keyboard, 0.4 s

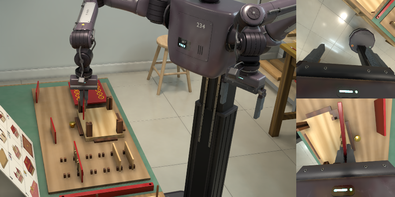R -212 959 1668, 0 100 -1, -99 0 -11, 5. L 322 678 1204, 0 100 0, -74 0 68, 110. Base. Camera 1103, 3 48 87, 100 -6 0

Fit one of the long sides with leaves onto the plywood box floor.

R> d2 f14 w18 q8 x5 L> s1
